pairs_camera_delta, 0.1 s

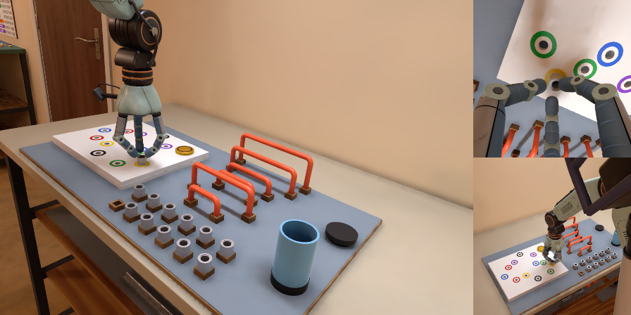R -212 -16 718, -8 91 41, 64 -26 72, 19, tips 0 -17 144, 16 9 145, -15 8 144. Base. Camera 362, 9 -91 -40

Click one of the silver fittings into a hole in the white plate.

position x=+7 y=-10 z=-41 rotation rx=-0.1 ry=+0.0 rz=+0.0 grip=+20 thumb thumb_x=+0 thumb_y=-10 thumb_z=+2 index index_x=+8 index_y=+5 index_z=+1 middle middle_x=-8 middle_y=+5 middle_z=+1 | base forward=+0 left=+0 turn_left=+0.0
